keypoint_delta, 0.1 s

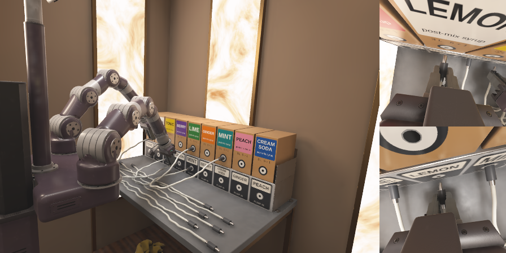R -80 430 1241, 32 90 29, 68 0 -73, 16. L -228 314 1392, 30 91 28, 69 0 -72, 16. Base. Camera 488, 1 16 99, 100 -5 0

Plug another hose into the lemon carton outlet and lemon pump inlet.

R502499501508502487486502510 L501500500490501512512501489 B500500500
